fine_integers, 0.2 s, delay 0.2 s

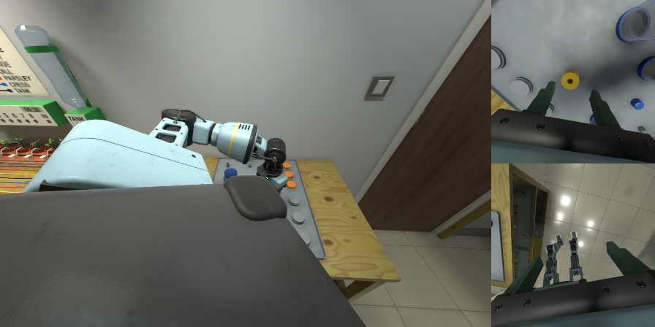R 326 -168 348, 0 0 -100, 0 -100 0, 110. L 377 435 94, -1 0 -100, -28 96 0, 60. Base. Head 66 39. Camera 115 78 608, 32 71 -63, 91 -41 0
32553,-16809,34803,-31401,10,-64,11000,37688,43478,9363,4352,-31015,9,6015,0,0,0,11510,6860

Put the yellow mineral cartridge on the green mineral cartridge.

32513,-16794,34816,-31397,11,-65,11000,38145,42924,6886,4349,-31101,32,6015,-17,7,4,11507,6860
